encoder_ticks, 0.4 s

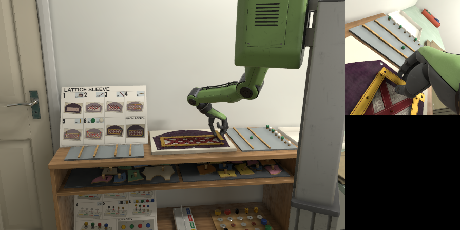R joints 12 29 62 -107 131, 327 -487 55, -8 -2 -100, -83 -55 7, 15, tips 14 30 124, 24 60 125, 7 60 126, -10 40 63. Torso joints 909. Base. Camera -87 887 548, 42 -87 -27, -90 -43 0
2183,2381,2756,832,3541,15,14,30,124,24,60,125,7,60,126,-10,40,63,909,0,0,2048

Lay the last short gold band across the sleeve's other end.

2181,2380,2750,846,3542,0,15,34,124,23,59,125,6,58,124,-10,40,62,909,0,0,2048
